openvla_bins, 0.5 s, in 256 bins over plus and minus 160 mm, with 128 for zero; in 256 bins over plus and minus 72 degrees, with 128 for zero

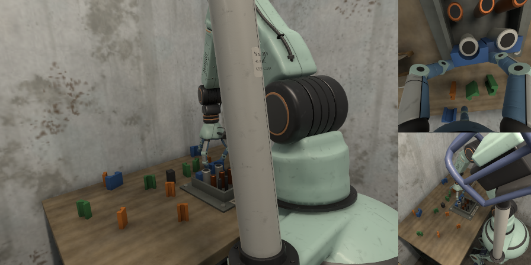R 55 107 924, 7 97 21, -100 6 4, 111, tips 0 -28 145, 46 25 147, -96 55 128. Base. Camera 397, -6 -97 -24

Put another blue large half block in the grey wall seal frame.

128 128 128 128 128 128 218 128 118 130 141 140 128 128 128 128 128 128 128
